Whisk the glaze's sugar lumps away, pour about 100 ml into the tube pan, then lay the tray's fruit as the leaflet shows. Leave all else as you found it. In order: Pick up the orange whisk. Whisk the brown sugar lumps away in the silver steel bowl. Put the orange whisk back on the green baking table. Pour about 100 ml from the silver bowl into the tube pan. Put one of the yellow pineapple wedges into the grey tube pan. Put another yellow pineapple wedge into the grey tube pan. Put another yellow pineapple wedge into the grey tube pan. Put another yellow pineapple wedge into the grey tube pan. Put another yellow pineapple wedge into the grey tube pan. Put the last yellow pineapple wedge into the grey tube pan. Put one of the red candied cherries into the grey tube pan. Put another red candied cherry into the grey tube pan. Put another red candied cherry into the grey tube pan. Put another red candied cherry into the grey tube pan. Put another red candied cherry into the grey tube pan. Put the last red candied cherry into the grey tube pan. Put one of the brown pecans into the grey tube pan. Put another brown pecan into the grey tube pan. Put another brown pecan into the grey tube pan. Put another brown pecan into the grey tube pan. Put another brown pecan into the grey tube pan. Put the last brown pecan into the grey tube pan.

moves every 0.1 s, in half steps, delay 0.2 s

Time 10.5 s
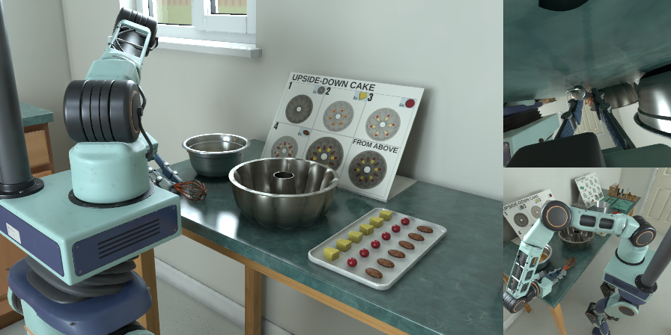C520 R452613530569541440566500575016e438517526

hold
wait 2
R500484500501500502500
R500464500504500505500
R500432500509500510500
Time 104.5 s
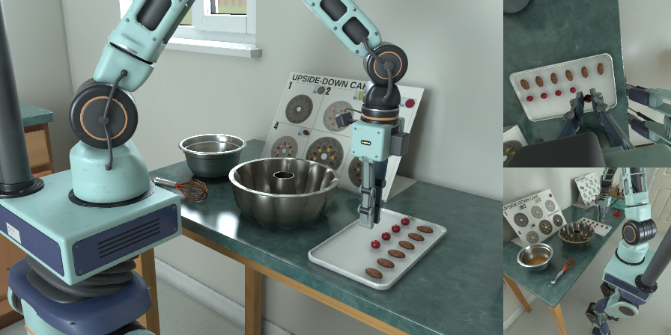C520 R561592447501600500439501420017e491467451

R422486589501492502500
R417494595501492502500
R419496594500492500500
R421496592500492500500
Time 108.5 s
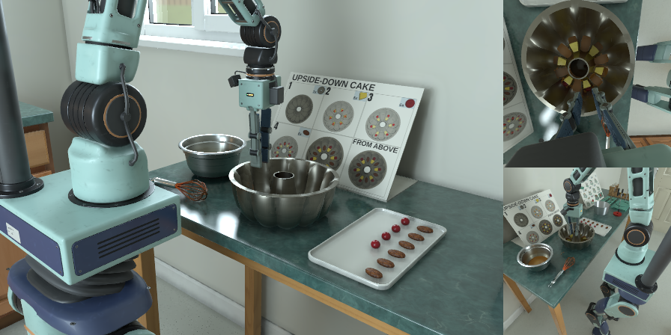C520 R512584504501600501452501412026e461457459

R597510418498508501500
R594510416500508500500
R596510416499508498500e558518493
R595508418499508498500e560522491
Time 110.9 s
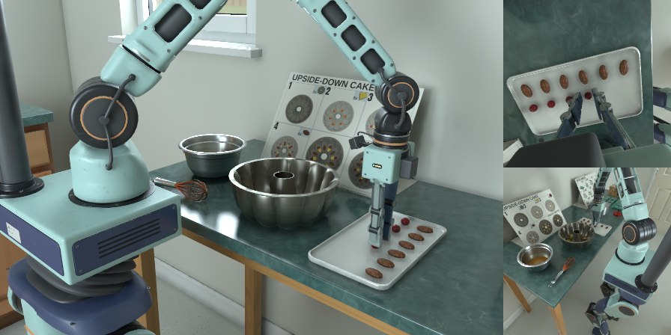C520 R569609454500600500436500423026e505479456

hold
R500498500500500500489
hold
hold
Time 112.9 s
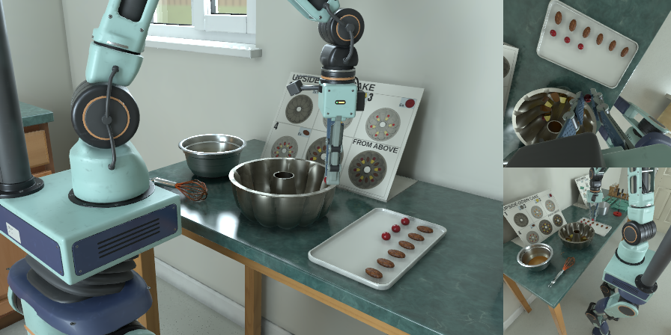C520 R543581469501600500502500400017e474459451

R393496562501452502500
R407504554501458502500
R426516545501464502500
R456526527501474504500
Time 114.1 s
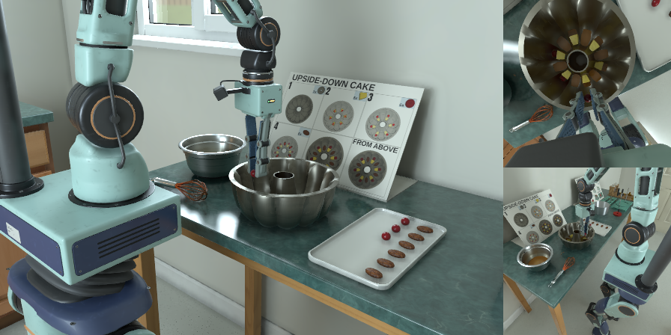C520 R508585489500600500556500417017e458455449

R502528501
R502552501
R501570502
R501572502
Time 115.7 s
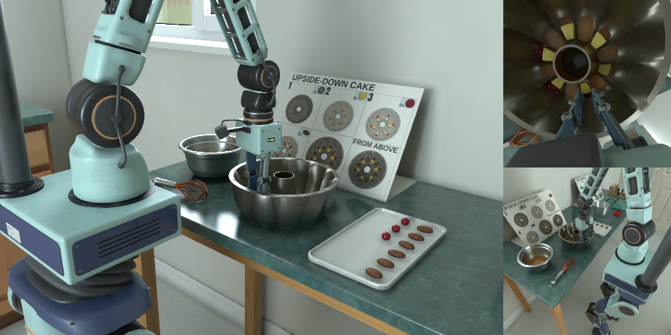C520 R509605489500600500555500416022e472460459

R526404488500532500500
R554426478498540501500
R589464468499546502500
R613494459501550502500
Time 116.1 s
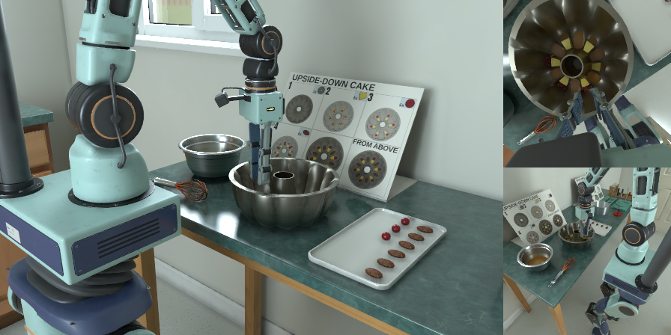C520 R511587488501600501540501408026e460455451

R620510455500552500500
R622512454498552499500
R620512455498550501500e582534511
R624514455499550498500
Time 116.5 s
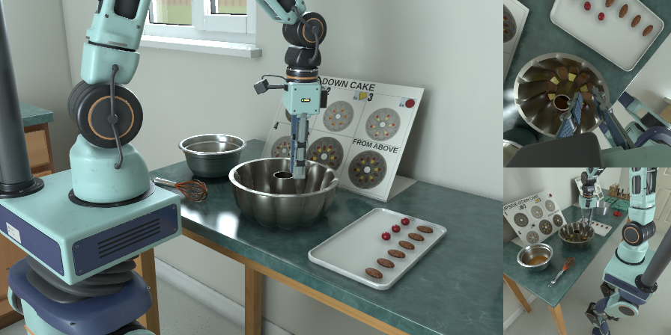C520 R533583480499600501505501400026e470458453

R623514456499552498500
R613518459499550498500
R594542466499548498500
R571564473501546498500
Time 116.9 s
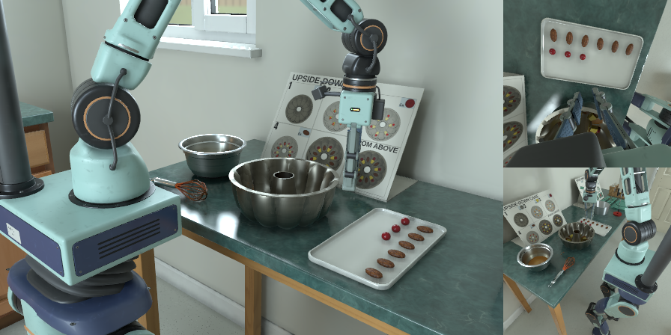C520 R560586471499600500467500406026e489467456

R540562488501532496500
R515546496499518496500
R501524502499508498500
hold
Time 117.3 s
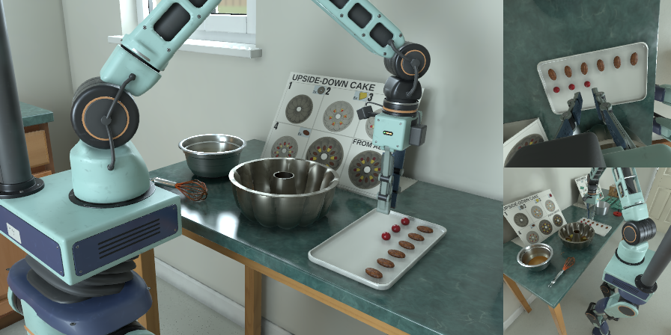C520 R575597465499600501439500421026e503478458

hold
hold
hold
R500500500
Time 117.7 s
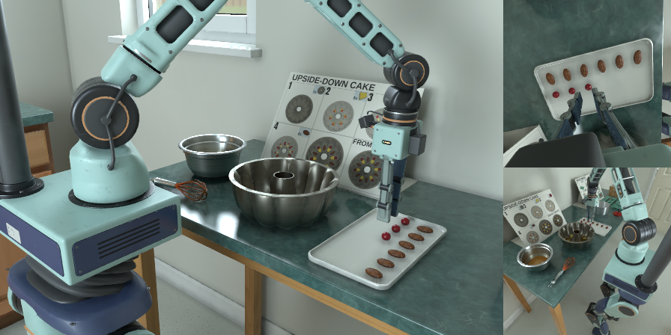C520 R576600465499600501436500423026e504479459

R499506498
R497514497
R497528497499498498500
R497542497
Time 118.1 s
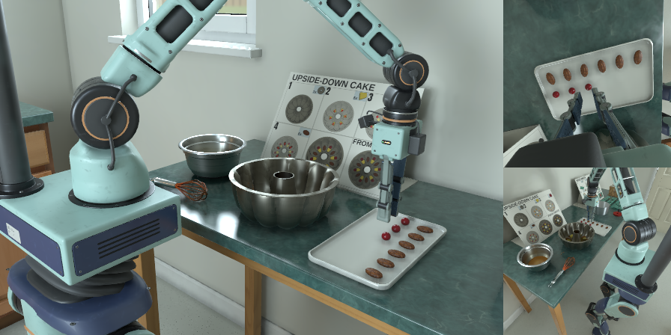C520 R576600465500600501436500423026e504480459

R497544497
R499534498
R500520500
hold
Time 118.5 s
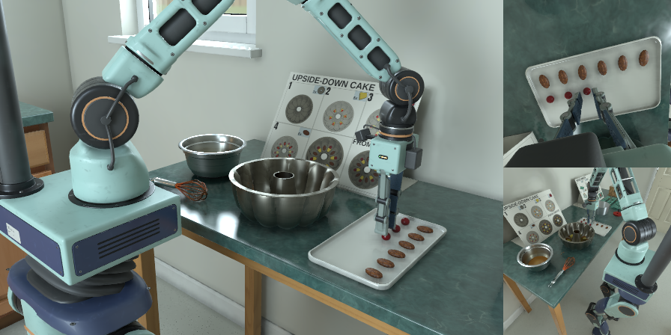C520 R575608464500600500437500422026e507482459

hold
hold
R500500500498500501489
hold
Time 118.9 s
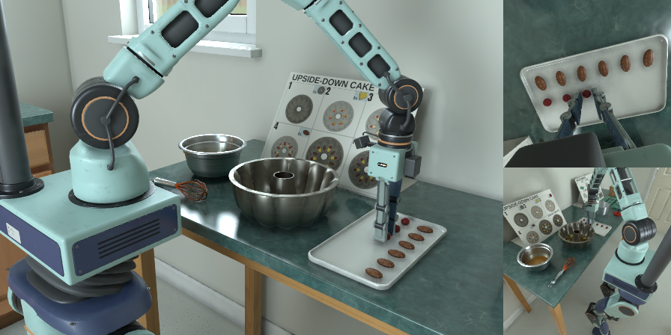C520 R575611464500600500437501422026e508483460

R500500500500500500500
hold
R500500500
hold
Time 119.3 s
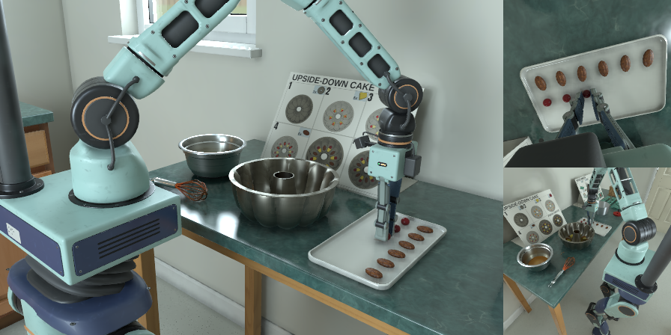C520 R575611464500600500437500422017e508483460

hold
R500486500500504500500
R500466500500508500500
R500436500500514500500
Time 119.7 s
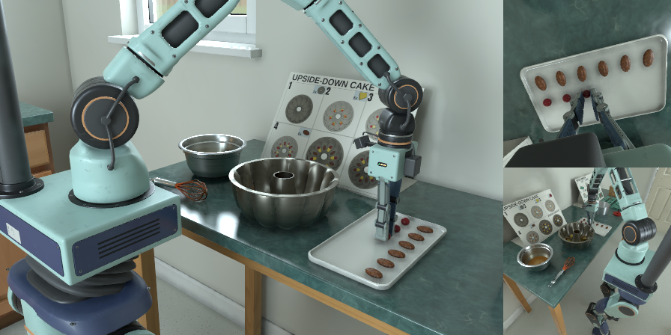C520 R575611464500600500437500423017e508483460

R496412501500522500500
R481400508500530500500
R460400514500536500500
R428424525501540502500
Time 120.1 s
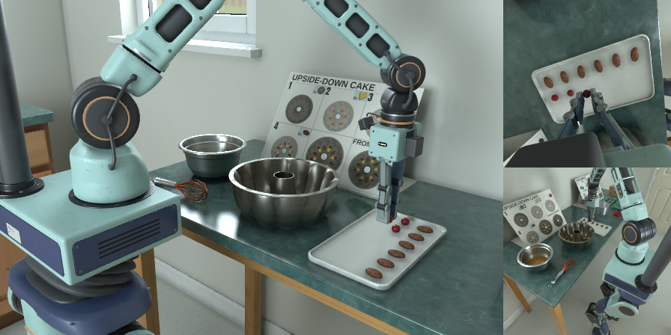C520 R575598464500600500429500430017e502478460

R405456532501540502500
R394480537499538502500
R390490538499536502500
R388494539501536502500
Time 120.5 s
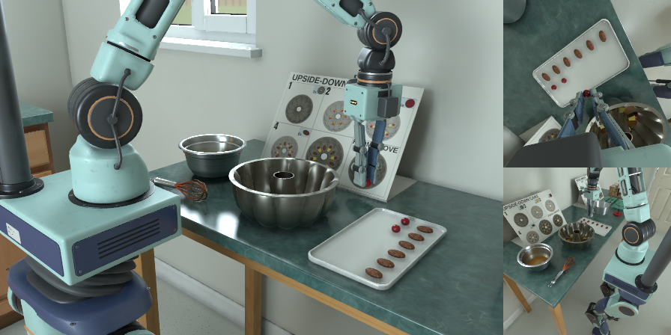C520 R561582469501600501412501453017e485466460

R388496537501536502500
R405506532499532502500
R424516526499528502500
R454526515501520502500
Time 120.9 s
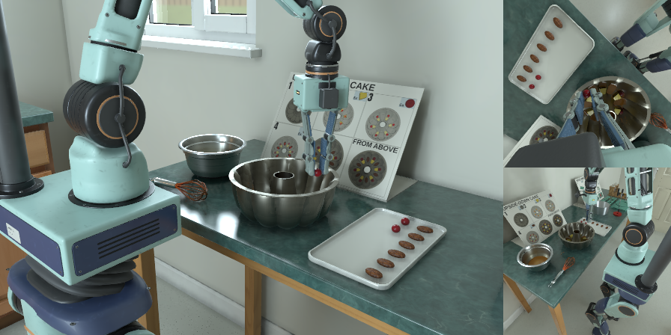C520 R537580477501600500402501478017e468458457

R481528508501510502500
R497520503501504502500
hold
hold
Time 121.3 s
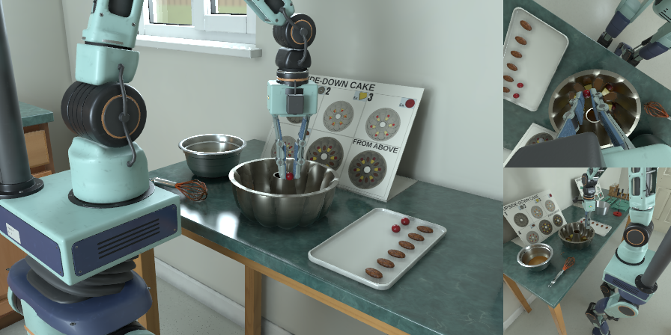C520 R525585481500600500400500493017e463457456

hold
R500512500
R499528498
R499552498
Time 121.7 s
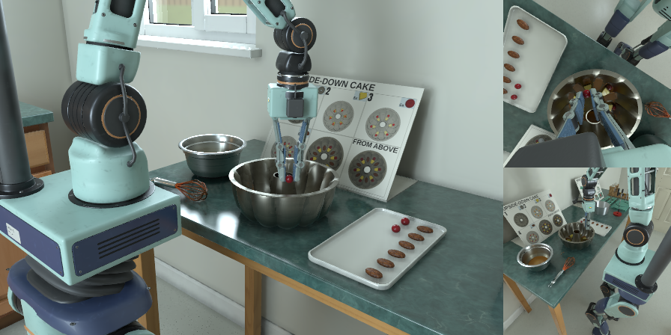C520 R525585481500600500400500493017e464458457

R500570500499500498500
R500572500
R502562499
R500544500
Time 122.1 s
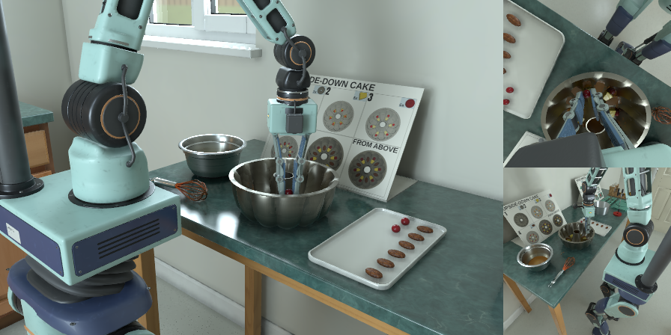C520 R525596481500600500400500493017e470460462

R498528501502500499504
R500512500
hold
hold
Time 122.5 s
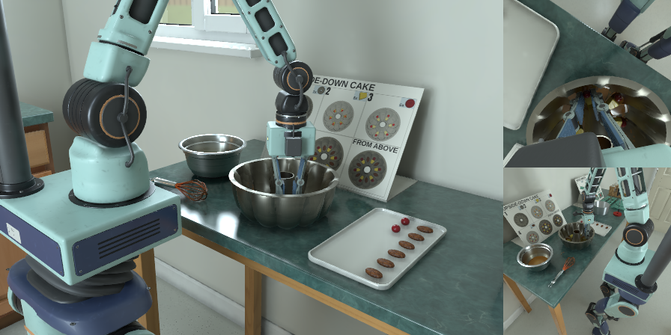C520 R525606481500600500400500493018e476464467

hold
hold
hold
R500484500500498500500
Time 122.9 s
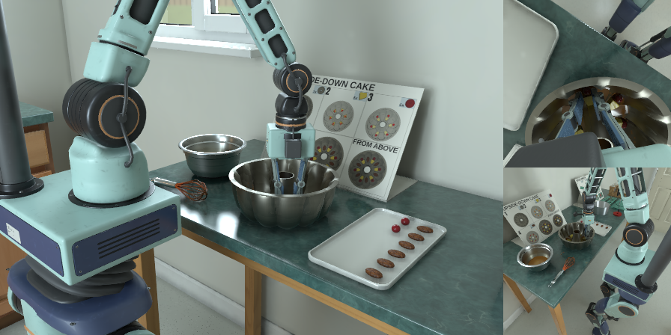C520 R525606480500600500400500493021e476464467

R500460500500494500505
R500424500500488500500
R506400498498482501500
R530404495498474501500
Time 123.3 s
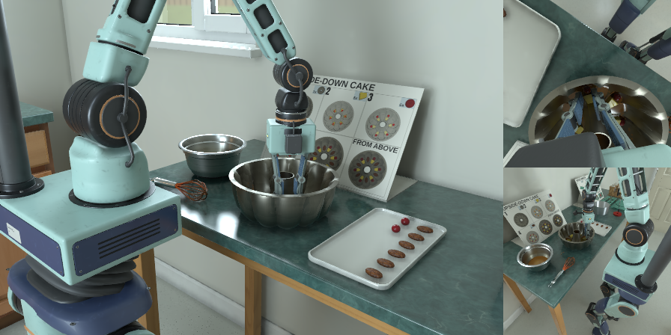C520 R525602481500600500400500491022e474462465

R560428491498470501500
R594468487499466502500
R619498486501462502500e582532524
R631514485500462500500e598544521
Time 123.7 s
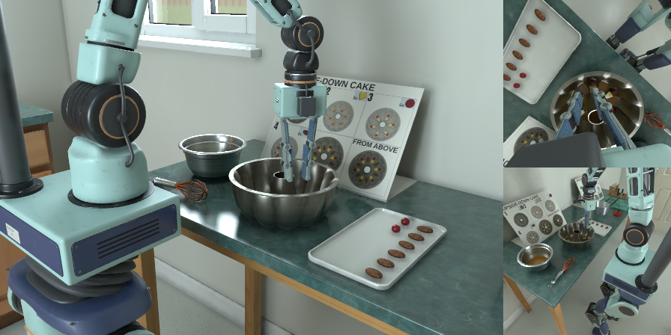C520 R532583480501600500403501474026e467458458

R632516482500462500500
R629514485499462498500
R625520486499462498500
R607544488499462498500
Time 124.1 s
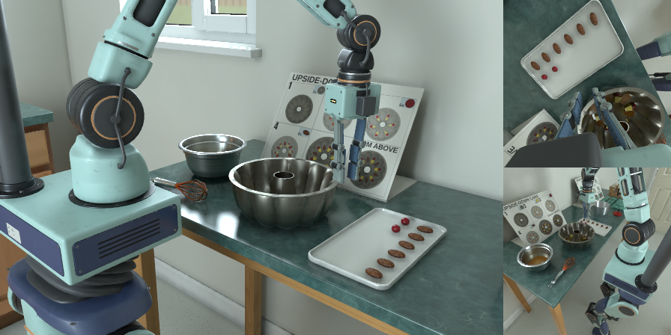C520 R558584477499600500414499448026e486467463

R580566489501464498500
R542564494501476498500
R516548499501486498500
R502524501
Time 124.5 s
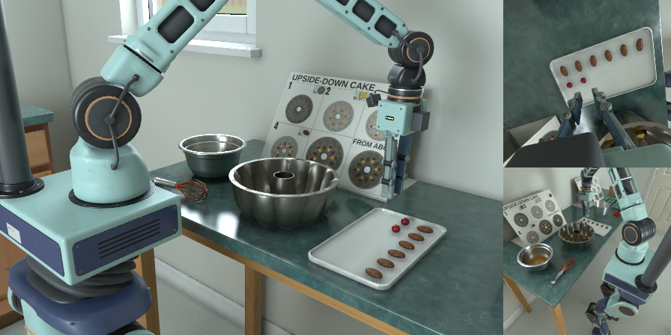C520 R581593474499600499432499427026e505482463

R500508500
R500500500499500498500
hold
R498502501
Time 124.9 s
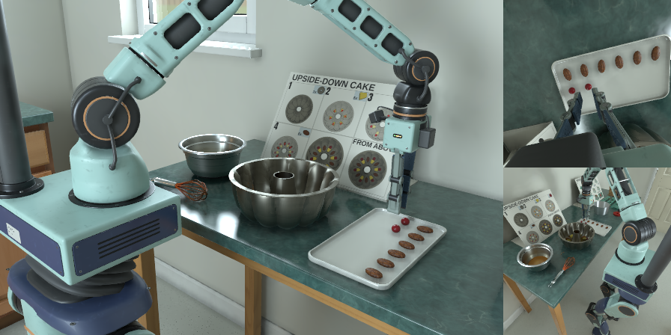C520 R583600474499600500437500423026e508485463

R498510499
R497522497
R494538495
R494546495
